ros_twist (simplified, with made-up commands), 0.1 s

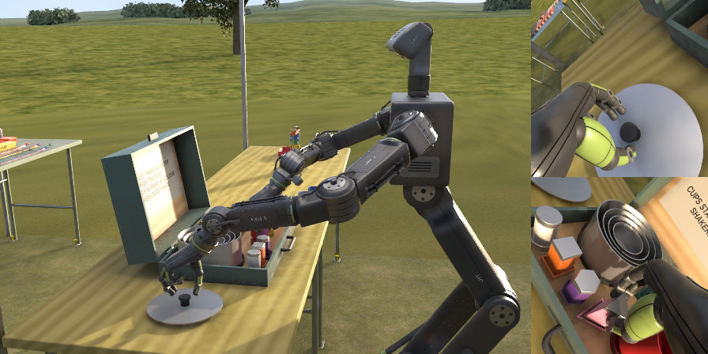R 485 91 97, 1 -2 -100, 87 49 0, 22, tips 14 27 124, 24 64 125, 6 64 126, -10 43 56, -22 41 51. L 607 472 52, 0 0 -100, -100 -1 0, 46, tips 15 -16 124, 24 -77 126, 6 -77 125, -10 -41 66, -22 -39 60. Base. Camera 114 1672 668, 21 -95 -24, -98 -22 -2

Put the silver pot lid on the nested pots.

right_twist: {linear: {x: -0.001, y: -0.005, z: -0.062}, angular: {x: -0.03, y: -0.02, z: -0.03}}
right_gripper: {position: 0.008}
right_thumb: {thumb_x: 0.000, thumb_y: 0.000, thumb_z: 0.000}
right_index: {index_x: 0.000, index_y: 0.000, index_z: 0.000}
right_middle: {middle_x: 0.000, middle_y: 0.000, middle_z: 0.000}
right_ring: {ring_x: 0.000, ring_y: 0.000, ring_z: 0.000}
right_little: {little_x: 0.000, little_y: 0.000, little_z: 0.000}
left_twist: {linear: {x: -0.005, y: 0.002, z: -0.065}, angular: {x: 0.00, y: 0.00, z: 0.00}}
left_gripper: {position: 0.032}
left_thumb: {thumb_x: -0.001, thumb_y: -0.061, thumb_z: 0.000}
left_index: {index_x: 0.000, index_y: 0.060, index_z: 0.000}
left_middle: {middle_x: 0.000, middle_y: 0.060, middle_z: 0.000}
left_ring: {ring_x: 0.000, ring_y: 0.000, ring_z: 0.000}
left_little: {little_x: 0.000, little_y: 0.000, little_z: 0.000}
cmd_vel: {linear: {x: 0.000, y: 0.000}, angular: {z: 0.00}}
